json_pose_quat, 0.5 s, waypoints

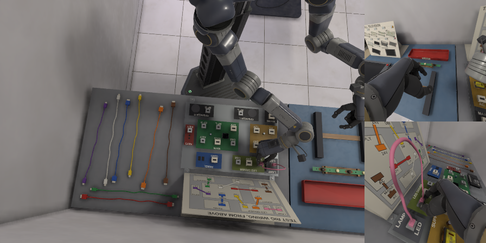R 559 -124 45, 38 -26 -89, -40 -91 9, 1, tips 19 35 123, 17 58 127, 7 45 63, -11 43 56, -22 41 51. L 528 197 203, 5 -41 -91, -100 -9 -1, 19, tips 15 -23 124, 15 -71 126, 6 -44 74, -10 -40 66, -21 -39 60. Base. Camera 509 -502 1206, -22 10 -97, 39 92 1
{"right": {"position": [0.559, -0.124, 0.045], "rotation": [0.092, 0.953, -0.191, 0.219], "gripper": 0.001, "thumb": [0.019, 0.035, 0.123], "index": [0.017, 0.058, 0.127], "middle": [0.007, 0.045, 0.063], "ring": [-0.011, 0.043, 0.056], "little": [-0.022, 0.041, 0.051]}, "left": {"position": [0.528, 0.197, 0.203], "rotation": [0.138, 0.723, -0.659, 0.158], "gripper": 0.019, "thumb": [0.015, -0.023, 0.124], "index": [0.015, -0.071, 0.126], "middle": [0.006, -0.044, 0.074], "ring": [-0.010, -0.040, 0.066], "little": [-0.021, -0.039, 0.060]}, "base": [0.000, 0.000, 0.000]}

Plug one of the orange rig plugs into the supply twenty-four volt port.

{"right": {"position": [0.560, -0.124, 0.061], "rotation": [0.091, 0.953, -0.190, 0.217], "gripper": 0.014, "thumb": [0.017, 0.024, 0.124], "index": [0.015, 0.071, 0.125], "middle": [0.007, 0.044, 0.065], "ring": [-0.011, 0.042, 0.058], "little": [-0.021, 0.040, 0.052]}, "left": {"position": [0.569, 0.199, 0.228], "rotation": [0.044, 0.651, -0.751, 0.100], "gripper": 0.022, "thumb": [0.015, -0.021, 0.124], "index": [0.015, -0.073, 0.126], "ring": [-0.010, -0.040, 0.065], "little": [-0.021, -0.039, 0.059]}}
